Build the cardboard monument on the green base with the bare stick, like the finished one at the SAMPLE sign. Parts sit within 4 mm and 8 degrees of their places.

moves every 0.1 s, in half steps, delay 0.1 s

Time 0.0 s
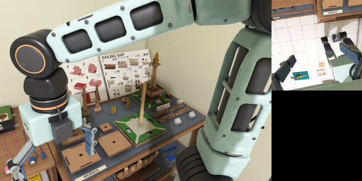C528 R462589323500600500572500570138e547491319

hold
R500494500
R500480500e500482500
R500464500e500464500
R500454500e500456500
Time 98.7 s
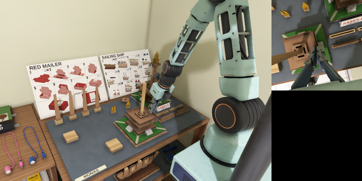C528 R531632455482595526581499559003e563487400

R500500500500500500510
hold
hold
hold
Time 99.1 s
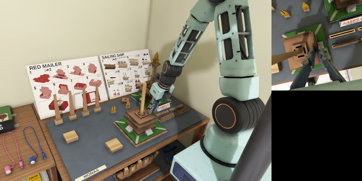C528 R531632455482595526581499559016e563487400

hold
hold
R500488500
R502474501500502500500
R516458504500512500500
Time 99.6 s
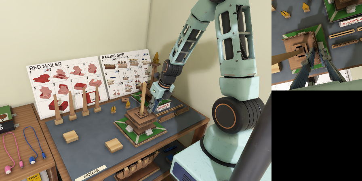C528 R531629455482595526581499559016e564485397

R534448510500524500500
R555440515500540500500
R572442523500550500500
R578456530500556500500
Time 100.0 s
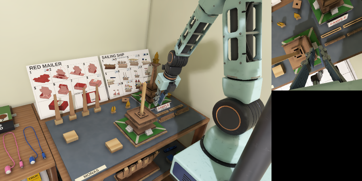C528 R542616458490595530594499535016e566481384

R577478536500556498500
R573500543500556498500
R566518547500556498500
R560532551500558498500
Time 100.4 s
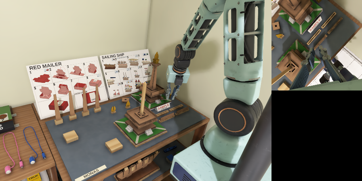C528 R558615467503595531600499494016e562482386

R554540550500556500500
R552546549502554500500
R550552549502554500500
R548558552502556500500
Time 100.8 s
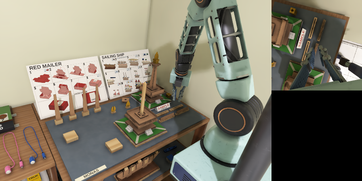C528 R569625477515595528588499453016e550491401

R549560554500554500500
R548560550500546500500
R542556543502538500500
R528546530502528500500
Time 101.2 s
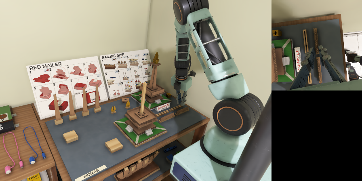C528 R580638488524595520566499425016e543506417

R517536516502518500500
R506520507502508500500
R502504501
hold
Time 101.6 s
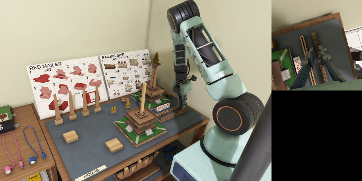C528 R582643490526595519559499419016e541511422

hold
R500510500
R500518500
R500522500
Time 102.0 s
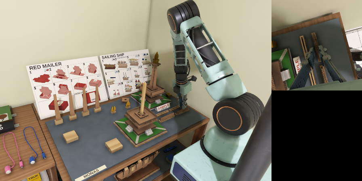C528 R582645490526595519559499420016e541512423

R500518500
R498514500
R498512500
R500508500
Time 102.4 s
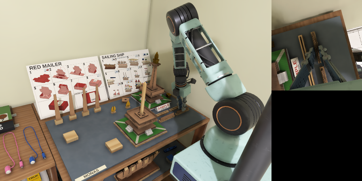C528 R582648490526595519560500420016e541514424

hold
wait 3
R500500500500500500484
hold
hold
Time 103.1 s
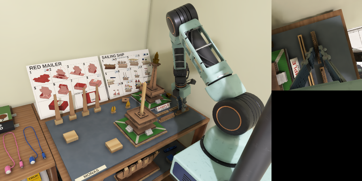C528 R582649490526595519560500420012e542515425

hold
hold
hold
R500492500
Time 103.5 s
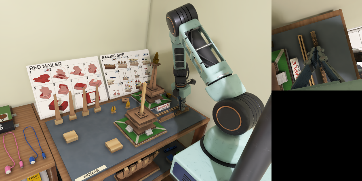C528 R582649490526595519560500420003e541515425

R500478500
R497458495
R488440486
R474426470502500501500
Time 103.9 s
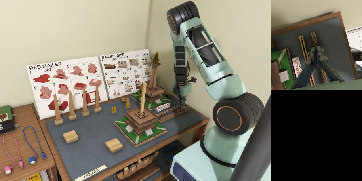C528 R581642490526595519560500420003e541509419

R453420444503500503500
R435426424505500503500
R426440413505502503500
R422454411503502503500
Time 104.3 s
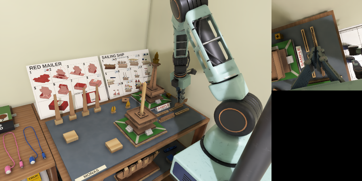C528 R570626477523594523560505420003e538495397

R419464407503500503500
R416474404505500503500
R412484407505500503500
R406496408503500503500e479498400
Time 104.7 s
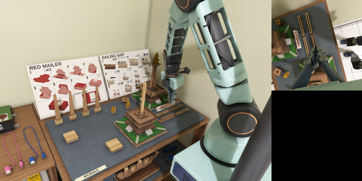C528 R552618457520594527560510420003e536489373

R406510413503500503500
R412524423503502503500
R421532431503500503500
R437536448503500503500
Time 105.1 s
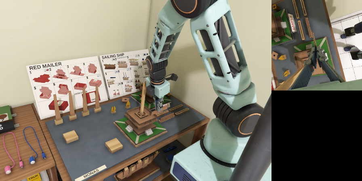C528 R532621439519593530559514420003e529493356

R461534469
R480526487
R493512496
hold
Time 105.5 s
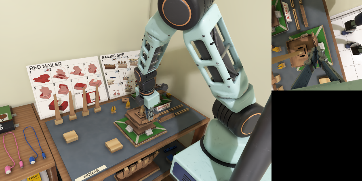C528 R524627433517593531559516421003e525496354

R500500498
hold
hold
hold
R499502502
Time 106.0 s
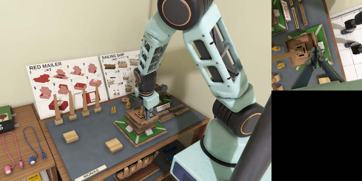C528 R524627433517593531559516421003e525496354

R497504505
R496506507
R494508508
R495508505498500500500
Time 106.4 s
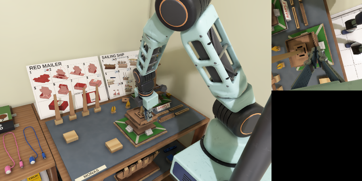C528 R523629434517593531559516421003e523497355

R497506503
hold
R500502498498500499500
R500502500495500495500
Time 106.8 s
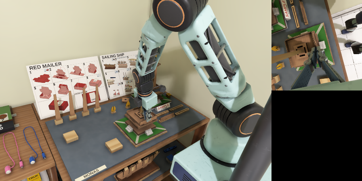C528 R523630434518594530559514420003e523497356

R497504505489500490500
R498506507485500489500
R497508505485500491500
R497506503490500492500
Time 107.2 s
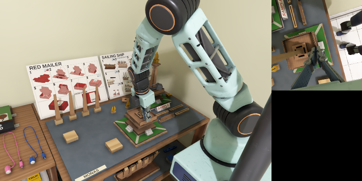C528 R523631436524595521559502419003e519501361

hold
R500502500
hold
hold
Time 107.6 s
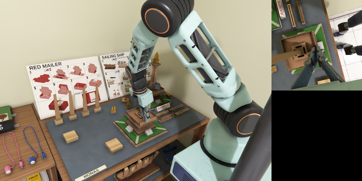C528 R522631436526595519559500419003e518502362

R500500500498500500510
hold
R500500502500500500500
hold
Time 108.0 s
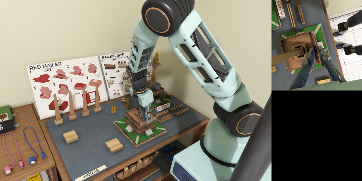C528 R522631436526595518559499419016e518502362

hold
hold
R500488500
R500474500
R502452500
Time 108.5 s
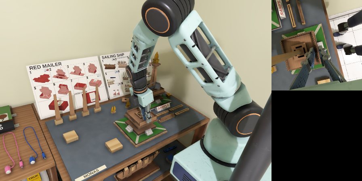C528 R522629436526595519559499420016e519500361

R502430501
R510406506
R520394513
R536404522
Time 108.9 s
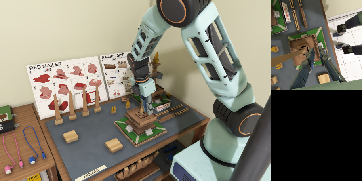C528 R524613437525595519559500420016e531491357

R551428530
R566466541
R579498550
R586528554
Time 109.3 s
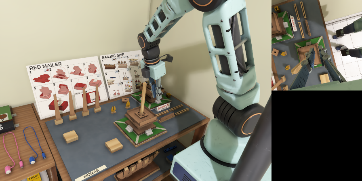C528 R536600444525595519559500419016e540486361

R591548559
R582558564502500500500
R570562563
R541556558502498500500
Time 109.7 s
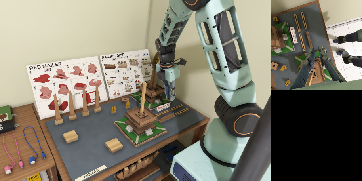C528 R555611457526595518559499419016e536490378

R516554554
R490564548
R477576539
R480584526
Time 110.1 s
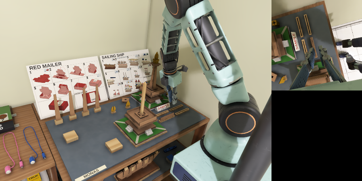C528 R557625468527595518560499420016e529499393

R487586514
R493568506
R498546500
R500522500
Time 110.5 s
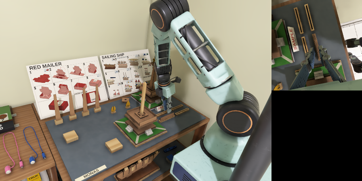C528 R554641471527595518560499420016e524508402

hold
R500500500
hold
R500502500
R500508500
